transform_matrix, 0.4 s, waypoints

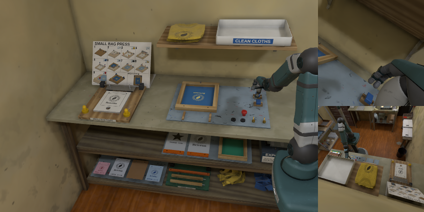R 212 -507 122, 22 -31 -92, 5 -94 33, 65, tips 15 7 124, 21 87 125, 4 87 125. Base. Camera 369 917 1004, 22 -79 -57, -97 -22 -7
matrix: 0.973 0.048 0.225 0.212 0.118 -0.943 -0.310 -0.507 0.197 0.328 -0.924 0.122; gripper: 0.065; thumb: 0.015 0.007 0.124; index: 0.021 0.087 0.125; middle: 0.004 0.087 0.125
base: 0.000 0.000 0.000

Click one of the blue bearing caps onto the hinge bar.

matrix: 0.973 0.050 0.225 0.212 0.120 -0.944 -0.309 -0.507 0.197 0.328 -0.924 0.122; gripper: 0.066
base: -0.027 0.000 -0.013
